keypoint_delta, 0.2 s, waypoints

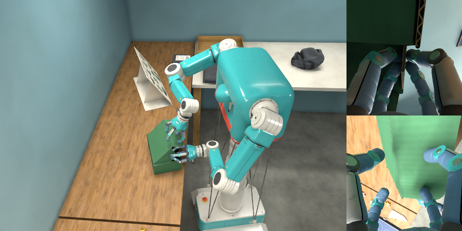R -44 1082 1034, -42 91 -6, 72 29 -63, 68, tips 0 -40 123, 40 0 123, 0 41 123, -41 0 123. L -48 1158 969, -99 4 -13, 12 73 -68, 9, tips 0 12 122, 10 0 123, 0 -11 123, -11 0 123. Base. Camera 2102, -3 67 74, 100 4 0

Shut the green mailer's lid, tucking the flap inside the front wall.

R500500500497499503503502497i500500500m500500500r499500500 L524495498502520480496477520t500519500i520500499m500481500r480500499 B500500500
